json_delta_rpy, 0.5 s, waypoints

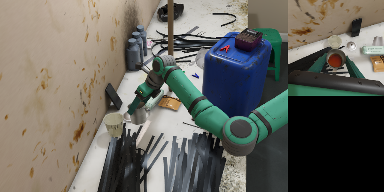R 788 29 189, 47 -5 -88, -39 -91 -16, 74. Camera 448 1080 1141, 22 -75 -63, -97 -23 -5

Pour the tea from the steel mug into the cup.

{"arm": {"position": {"x": 76.7, "y": 20.1, "z": -2.8}, "rotation": {"roll": 9.6, "pitch": 4.8, "yaw": -0.6}, "grip": 0.50}}
